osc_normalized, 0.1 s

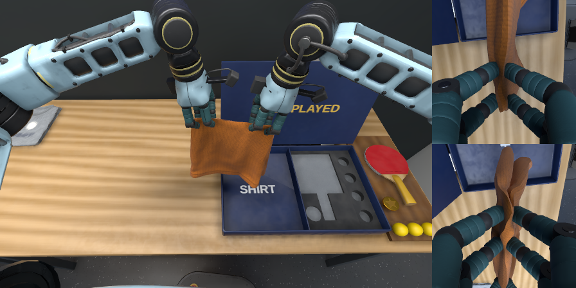R 459 -64 1159, 0 17 -98, -100 -1 0, 2, tips 20 -6 130, 19 12 131, -19 9 132, -19 -8 132. L 458 67 1159, 0 -17 -99, -100 0 0, 0, tips 18 6 131, 19 -10 132, -19 -10 131, -19 9 130. Base. Head 6 54. Camera 127 6 1535, 58 6 -81, 10 -100 0

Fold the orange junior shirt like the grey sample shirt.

[0.000, 0.000, 0.000, 0.000, 0.000, 0.000, 1.00, 0.000, 0.000, 0.000, 0.000, 0.000, 0.000, 0.000, 0.000, 0.000, 0.000, 0.000, 0.000, 0.000, 0.000, 0.000, 0.000, 0.000, 0.000, 1.00, 0.000, 0.000, 0.000, 0.000, 0.000, 0.000, 0.000, 0.000, 0.000, 0.000, 0.000, 0.000, 0.003, -0.142, 0.023, 0.000, 0.000]
